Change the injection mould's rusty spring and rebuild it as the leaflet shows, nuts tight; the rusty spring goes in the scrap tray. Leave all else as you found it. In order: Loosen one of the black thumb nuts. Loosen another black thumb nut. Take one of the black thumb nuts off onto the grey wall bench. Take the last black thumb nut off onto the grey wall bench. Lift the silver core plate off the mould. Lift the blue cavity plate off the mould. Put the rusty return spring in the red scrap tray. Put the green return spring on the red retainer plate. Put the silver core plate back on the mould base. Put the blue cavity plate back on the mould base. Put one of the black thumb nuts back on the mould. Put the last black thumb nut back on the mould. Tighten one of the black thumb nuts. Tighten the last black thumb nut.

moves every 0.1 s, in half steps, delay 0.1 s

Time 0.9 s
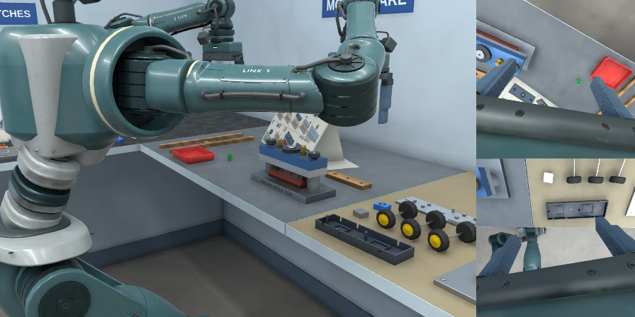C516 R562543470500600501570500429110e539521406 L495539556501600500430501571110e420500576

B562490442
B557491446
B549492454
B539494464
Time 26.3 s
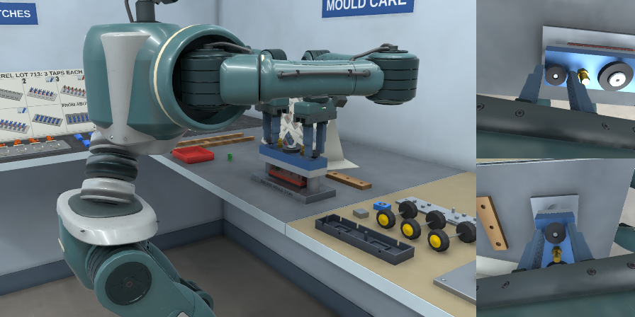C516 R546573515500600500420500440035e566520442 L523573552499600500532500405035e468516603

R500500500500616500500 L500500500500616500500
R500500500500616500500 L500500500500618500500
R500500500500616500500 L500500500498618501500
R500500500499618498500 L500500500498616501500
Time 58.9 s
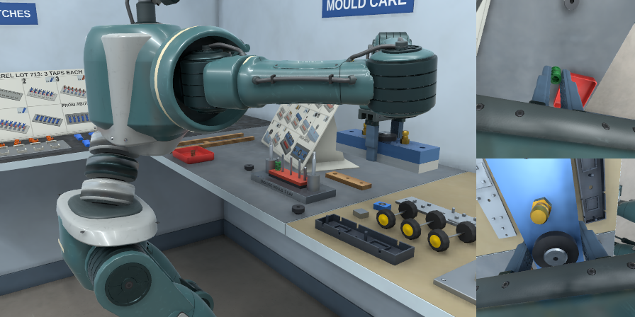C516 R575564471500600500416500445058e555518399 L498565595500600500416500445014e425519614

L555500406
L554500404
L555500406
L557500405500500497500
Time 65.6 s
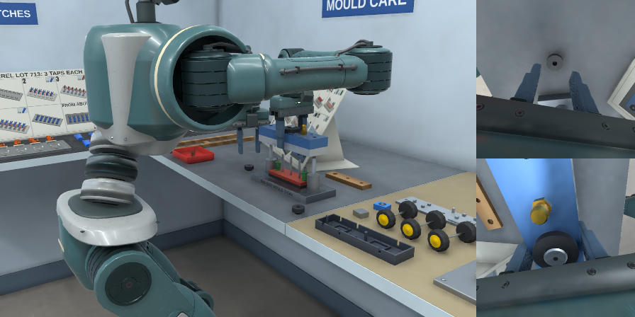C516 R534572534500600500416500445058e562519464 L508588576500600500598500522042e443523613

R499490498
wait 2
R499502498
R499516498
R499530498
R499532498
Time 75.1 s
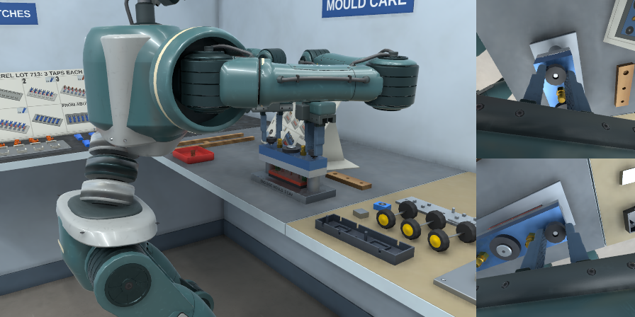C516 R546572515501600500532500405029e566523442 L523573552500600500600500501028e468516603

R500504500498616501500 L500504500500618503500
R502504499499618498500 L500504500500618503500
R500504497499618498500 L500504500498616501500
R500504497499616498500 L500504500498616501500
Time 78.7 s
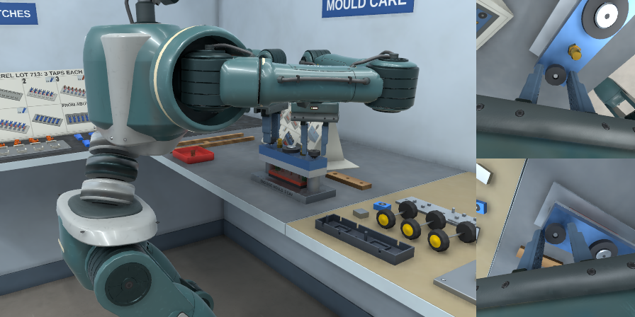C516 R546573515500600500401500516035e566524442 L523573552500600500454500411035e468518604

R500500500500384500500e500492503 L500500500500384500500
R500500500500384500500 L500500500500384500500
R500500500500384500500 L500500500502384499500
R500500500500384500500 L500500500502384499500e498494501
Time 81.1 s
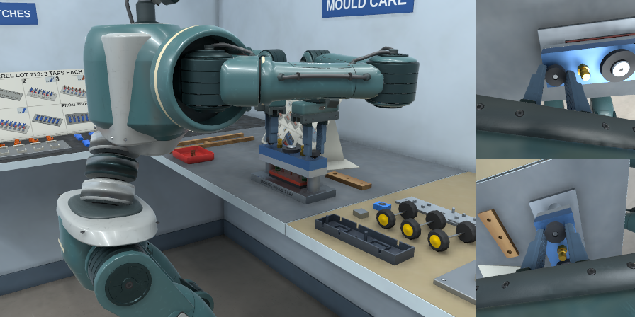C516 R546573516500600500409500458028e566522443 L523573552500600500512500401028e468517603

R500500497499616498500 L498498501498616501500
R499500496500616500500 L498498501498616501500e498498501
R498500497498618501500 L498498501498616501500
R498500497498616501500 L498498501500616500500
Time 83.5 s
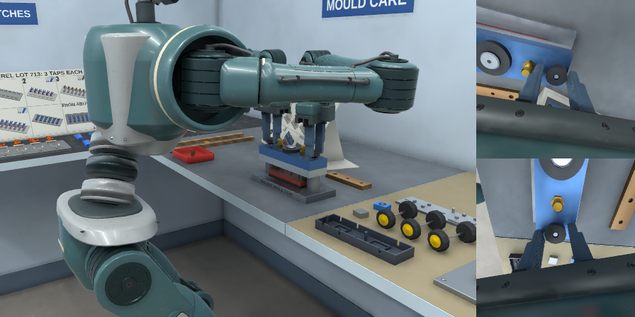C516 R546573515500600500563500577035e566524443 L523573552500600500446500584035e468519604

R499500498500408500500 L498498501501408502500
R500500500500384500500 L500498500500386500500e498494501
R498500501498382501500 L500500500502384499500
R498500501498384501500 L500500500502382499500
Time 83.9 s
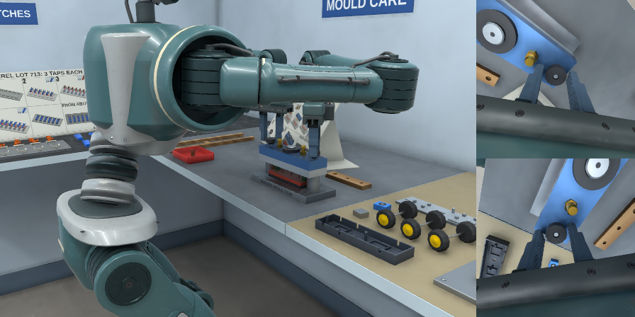C516 R546573515500600500516500599035e566524443 L523573552500600500411500546035e468518603

R500502500501384502500 L500500500502384499500
R500500500501384502500 L501500502502384499500e497494502
R500500500500384500500 L500500500500384500500
R500498500500384500500e500492503 L500500500500382500500
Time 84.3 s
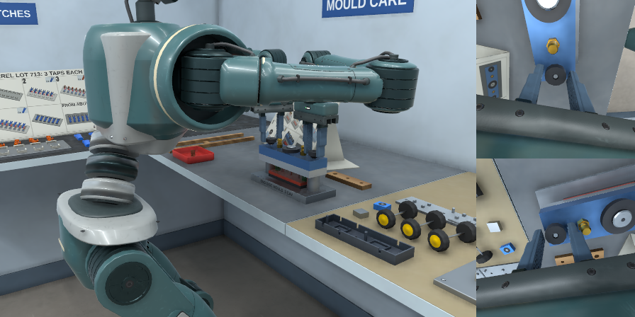C516 R546573515500600500438500578035e566524443 L523573552500600500406500465035e468518603

R500500500501382502500 L500500500502382499500
R500500500501382502500 L500500500502384499500
R500502500500384500500 L499502498502384499500
R500498500500384500500 L500500500500384500500
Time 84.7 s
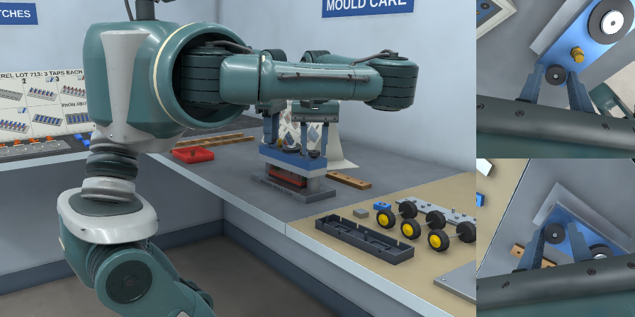C516 R546573515500600500400500506035e566523443 L523573552500600500463500407035e468517603

R500500500501384502500 L500500500500384500500
R500500500501384502500 L501500502502384499500e497496502
R500500500500384500500 L500500500502384499500
R500498500500382500500 L500500500502384499500
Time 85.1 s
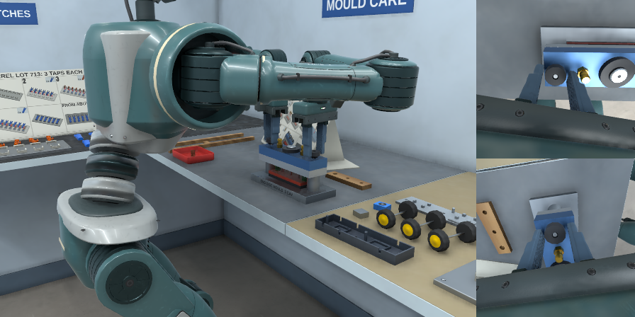C516 R546573515500600500428500430035e566523443 L523573552500600500544500410035e468517603

R500500500500382500500 L500498500500382500500e498494501
R500500500501384502500 L500500500500384500500
R500500500501388502500 L500500500502388499500
R500500500500410500500 L500502500502410499500
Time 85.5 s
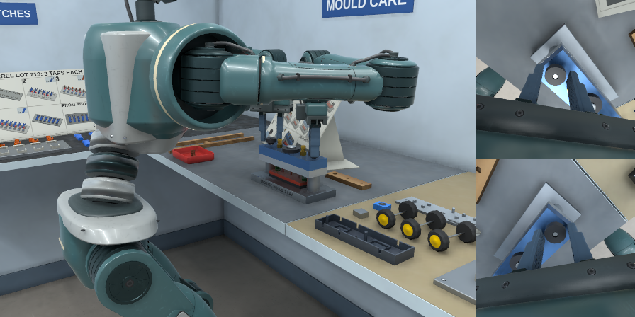C516 R546573515500600500504500400035e566523443 L523573552500600500596500473035e468516603

R500500500500438500465 L500500500500436500465
R500500500500466500500 L500500500500466500500
hold
hold
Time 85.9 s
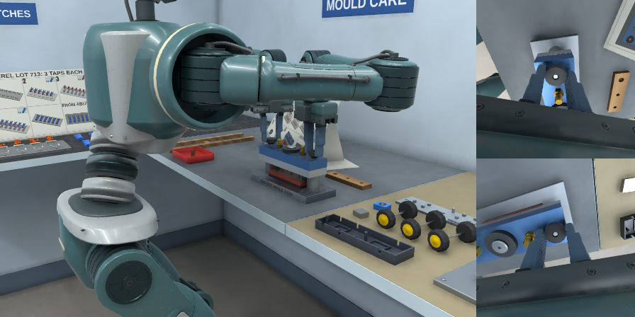C516 R546573515500600500551500414029e566523442 L523573552500600500598500522029e468516603

R500500500500508500500 L500500500500508500500
R500500500500548500500 L500500500500546500500
R500500500500590500500e501494502 L500500500498590501500e500496500
R500500500499612498500 L500500500498612501500
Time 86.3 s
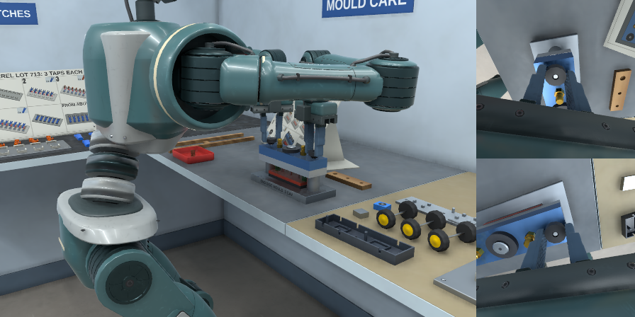C516 R546573515500600500540500408028e566523443 L523573552500600500600500510028e468516603

R500500500499616498500 L500500500498616501500
R500500500500616500500 L500500500500616500500
R500500500500616500500 L500500500500616500500
R500500497499616498500 L500500500500616500500
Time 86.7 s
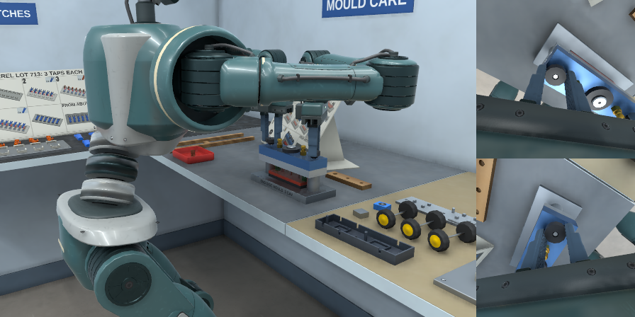C516 R546573516500600500461500408028e566523443 L523573552500600500575500434028e468517603

R500500497497616500500 L500498500498616501500
R500500497498618501500 L500498500498618501500e500498500
R499500498500616500500 L500498500500618500500
R499500498499616498500 L500498500500616500500
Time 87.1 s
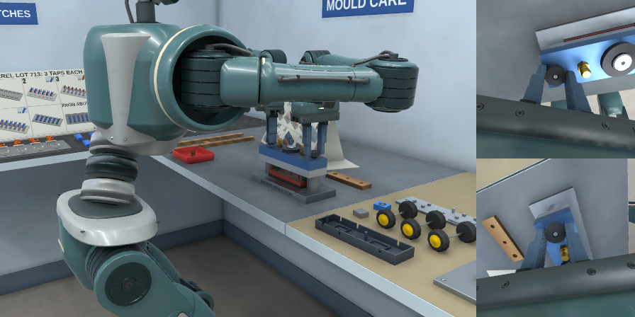C516 R546573516500600500405500468028e566523443 L523574552500600500502500400028e468517603

R498500497498616501500 L500498500498616501500
R498500497498618501500e500496503 L500498500498616501500
R498500497497616500500 L500498500498616501500
R498502497498616501500 L500498500498616501500
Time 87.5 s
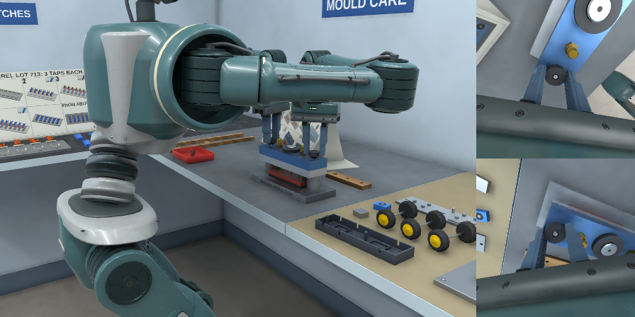C516 R546573516500600500413500549028e566523443 L523574552500600500427500432028e468518603

R498502497498616501500 L500498500498618501500e498498501
R496502498497616500500 L500498500498618501500
R496502498498616501500 L500500500500616503500
R497502500500618500500 L500500500500616503500
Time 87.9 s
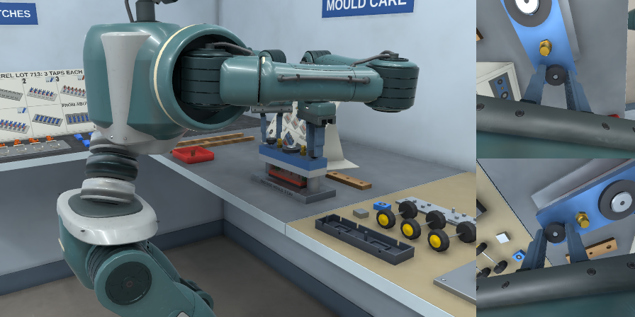C516 R547573516500600500477500597028e566523443 L523574552500600500400500509028e468518604

R497502500498612501500 L500500500500612503500
R497502500498590501500 L500498500500590500500
R497502500500564500515e500498503 L500498500500564500515
R497502500500534500507 L500498500500534500506
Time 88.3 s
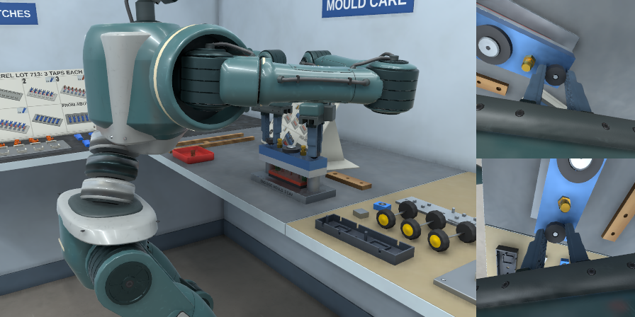C516 R547573515500600500551500586028e566524442 L523574552500600500434500575028e468519604

hold
L500502500501502502500
L500502500
hold
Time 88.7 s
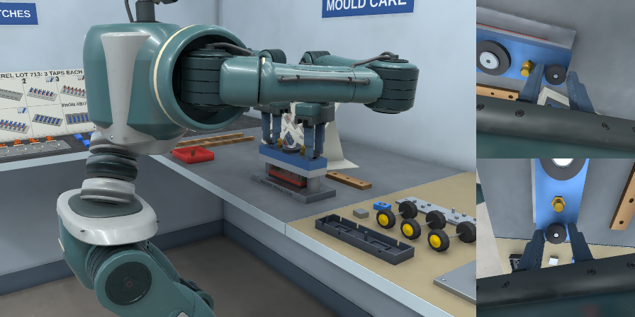C516 R546573515500600500563500577035e566524442 L523573552500600500446500584034e468519604

hold
R501500502498454501500 L500500500499452498500e497496502
R501498502498408501500 L500500500499406498500
R500498500501386502500 L498500501500386500500
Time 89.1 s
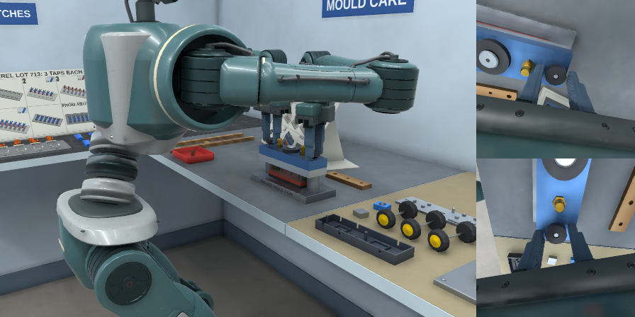C516 R546573515500600500554500584035e566524443 L523573552500600500437500577034e468519603

R499500498501384502500 L499502498500384500500
R500500500500382500500 L499500498502384499500e499492498
R498500501500384500500e502498499 L500500500502384499500
R500500500501384502500 L500498500500384500500
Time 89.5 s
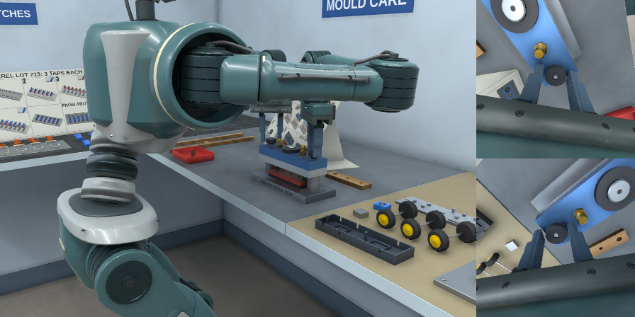C516 R546573515500600500475500597035e566524443 L523574552500600500400500506034e468518604

R500496500501384502500 L500496500500384500500
R500502500500382500500 L500502500500382500500
R500500500500384500500 L501500502500382500500
R500500500501384502500 L500500500500384500500
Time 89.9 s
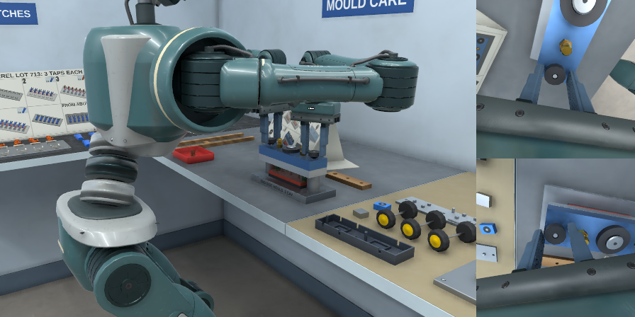C516 R546573515500600499411500546035e566523443 L523573552500600500429500430034e468517604

R500500500501384502500 L500500500502384499500
R500500500501384502500 L500500500502384499500
R500500500500384500500e500494503 L500500500500384500500
R500500500500384500500 L500500500500384500500
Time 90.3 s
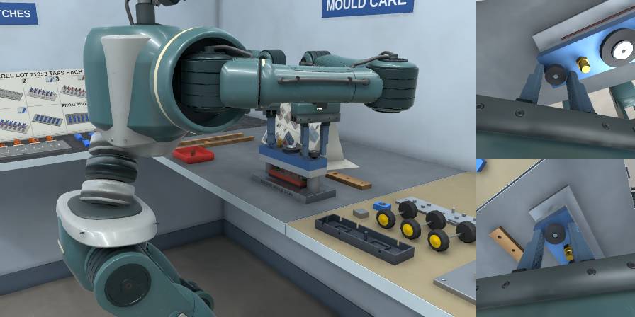C516 R546573515500600500406500465035e566524443 L523573552500600500505500400034e468518604

R500500500501382502500 L500502500501384502500
R500500500501382502500 L500502500501384502500e502492499
R500500500501384502500 L500500500502384499500
R500500500500384500500 L500498500502384499500
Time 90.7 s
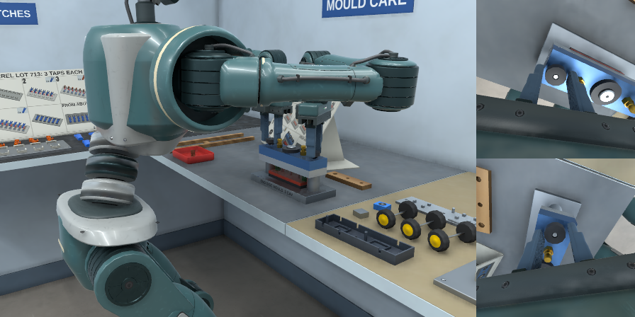C516 R546573515500600500464500407035e566523443 L523574552500600500577500436034e468517603

R500500500500388500500 L500500500500388500500
R500500500500410500500 L500500500500410500500
R500500500500438500465 L500500500500436500465
R500500500500466500500 L500500500500466500500
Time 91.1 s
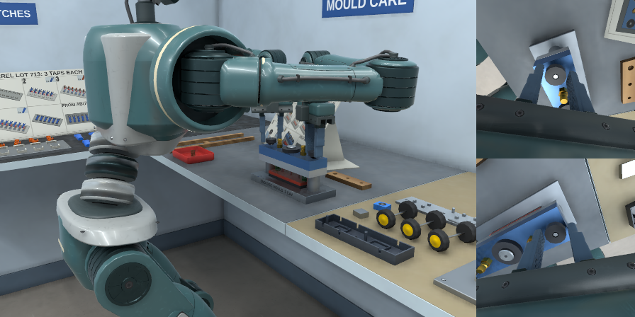C516 R546573515500600500538500408035e566523443 L523574552500600500600500507034e468516603

hold
hold
R500500500500508500500 L500500500500508500500
R500500500500548500500 L500500500500546500500
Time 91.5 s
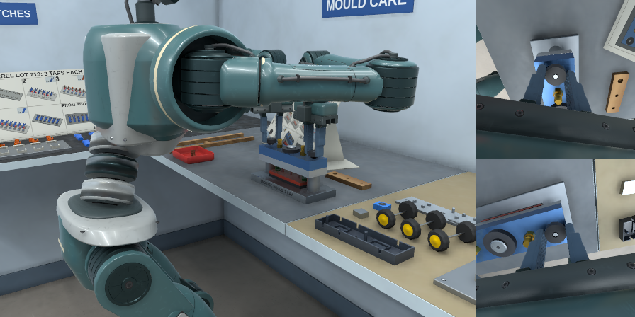C516 R546573515500600500552500414029e566523443 L523573552500600500597500522028e468516604

R500500500500590500500e500496500 L500500500500590500500
R500500500500612500500 L500500500500612500500
R500500500500616500500 L500500500500616500500
R500500500500616500500 L500500500500616500500
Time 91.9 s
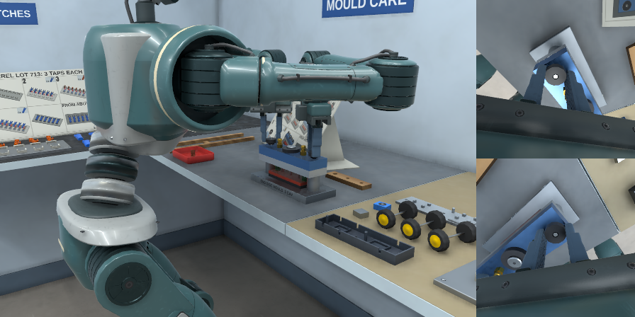C516 R546573515500600500502500400028e566523443 L523574552500600500596500471028e468517604

R500500500499616498500 L500500500498616501500e498498501
R500500500499618498500 L500500500498616501500
R499500498499618498500e500496503 L500500500500618500500
R499500498500616500500 L500500500500618500500
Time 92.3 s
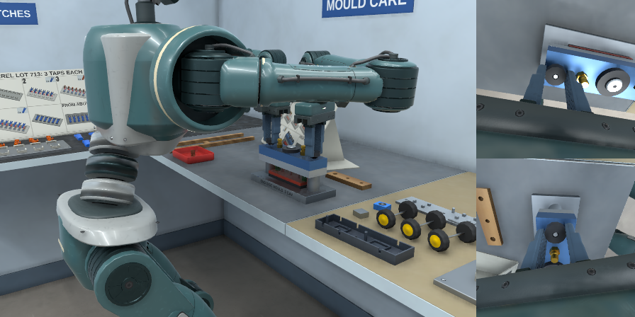C516 R546573516500600500427500432028e566524443 L523574552500600500543500410028e468517604

R499500498500616500500 L500500500500616500500
R499500498499616498500 L500500500498616501500
R499500498499616498500 L500500500498616501500
R499500498499616498500e500496503 L500500500498616501500
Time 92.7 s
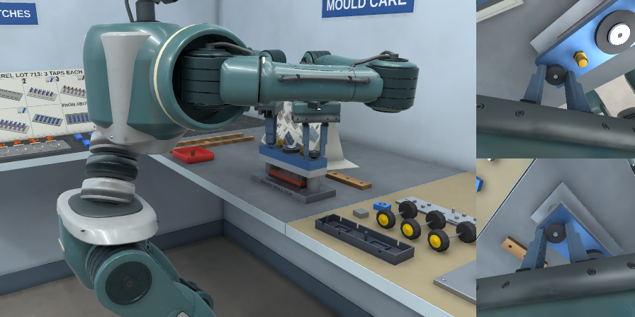C516 R546573516500600500400500509028e566524443 L523574552500600500461500408028e468517604

R499500498499616498500 L500500500498618501500
R499500498497616500500 L500500500498616501500
R499500498497616500500 L500500500498616501500
R499500498497616500500 L500500500498616501500
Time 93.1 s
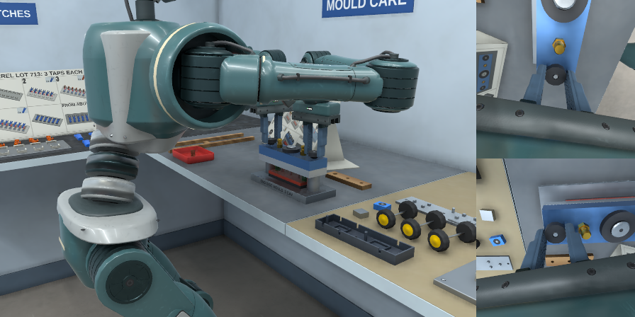C516 R547573516500600500439500580028e566524443 L523574552501600500406501467028e468518604

R499500498499618498500e501496502 L500500500498618501500
R497500500499618498500 L500500500500618503500e503496498
R497500500498612501500 L500500500500612503500
R497500500498590501500 L500500500501590502500
